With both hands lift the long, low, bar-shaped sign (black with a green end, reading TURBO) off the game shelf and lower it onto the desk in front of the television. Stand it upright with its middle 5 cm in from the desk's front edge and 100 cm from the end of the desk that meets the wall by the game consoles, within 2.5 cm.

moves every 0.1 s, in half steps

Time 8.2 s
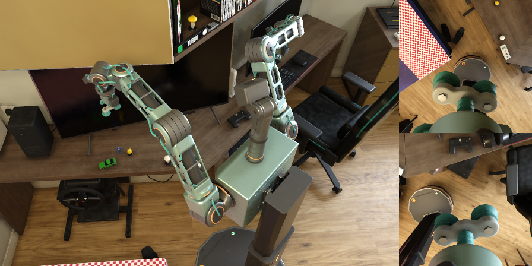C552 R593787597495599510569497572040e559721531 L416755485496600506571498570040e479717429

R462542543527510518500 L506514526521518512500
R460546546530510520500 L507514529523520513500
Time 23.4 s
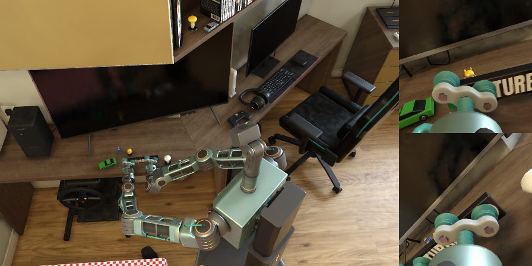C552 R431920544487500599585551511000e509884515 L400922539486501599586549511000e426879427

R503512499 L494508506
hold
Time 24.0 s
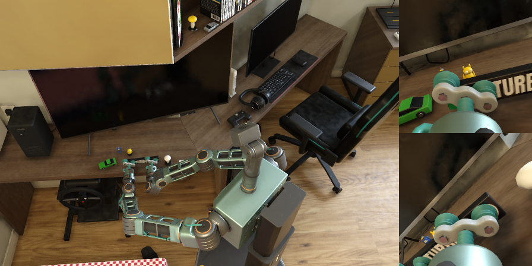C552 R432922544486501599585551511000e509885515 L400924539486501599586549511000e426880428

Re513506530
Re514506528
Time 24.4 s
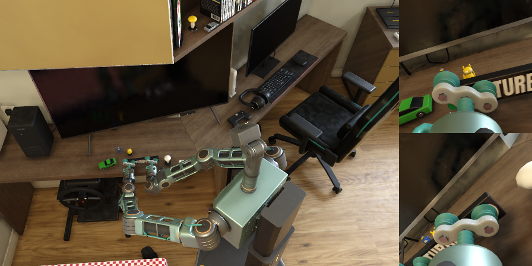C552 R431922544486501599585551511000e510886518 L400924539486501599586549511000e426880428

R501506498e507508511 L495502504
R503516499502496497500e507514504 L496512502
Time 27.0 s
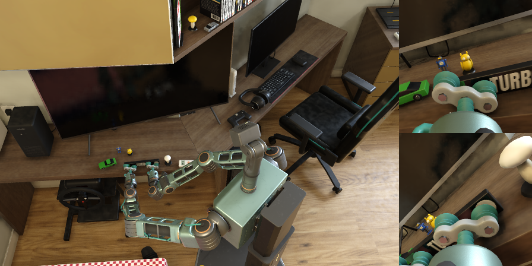C552 R432929539479500598585549518040e512890517 L401930535484500599586549514040e428885427

R508484445500480500500 L507486444e475478442
R510478437500480500500 L509480436
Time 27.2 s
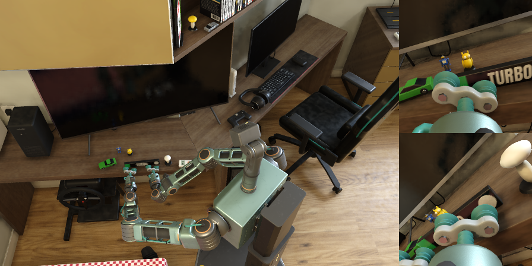C552 R433927533471501596584549525040e512889521 L402929528484500599586549514040e425883421

R511474432502478501500 L511476432
R509476436502478501500 L509476436
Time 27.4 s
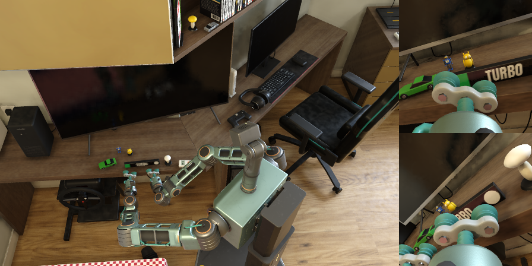C552 R434924525463500593581549532040e512886524 L403926521484500599586549514040e423879413

R508478449500480500500 L506480448
R505484466500484500500 L505484466
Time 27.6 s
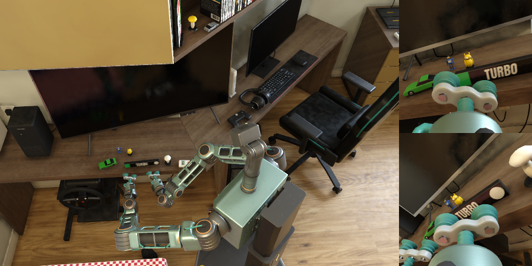C552 R435922520457500590579549538040e512884526 L404924516484500599586549514040e421876408

L504494484
R499498497
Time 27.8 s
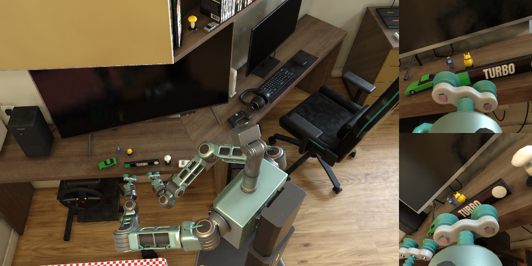C552 R436922520455500589578549539040e512883527 L405923514484500599586549514040e421875406

R498500499500500500500
hold
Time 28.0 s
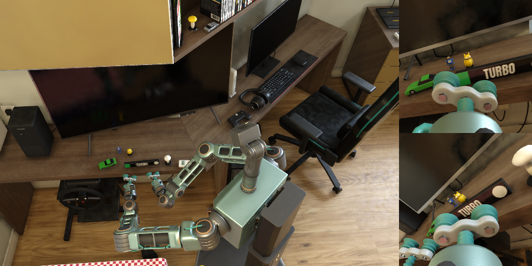C552 R435922519455500589578549539040e512883526 L405923514484500599586549514040e421875406

hold
hold
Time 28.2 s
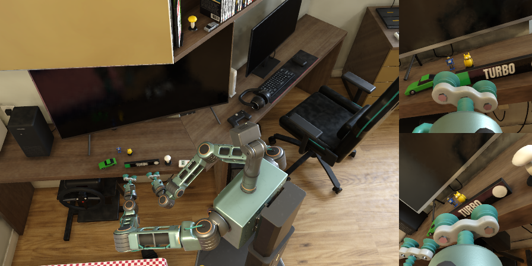C552 R435922519455500589578549539040e512883526 L405923514485500599586549514040e421875406

hold
hold
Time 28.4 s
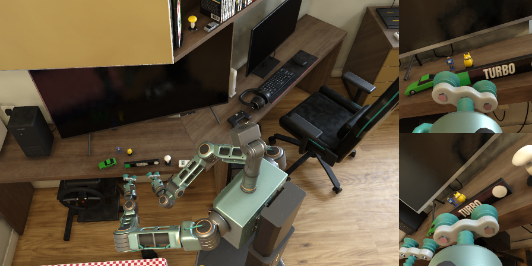C552 R435922519455500589578549539040e512883526 L405923514485500599586549514040e421875406

hold
hold
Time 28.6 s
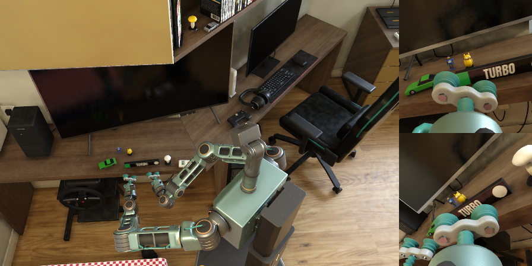C552 R435922519455500589578549539040e512883526 L405923514485500599586549514040e421875406

done
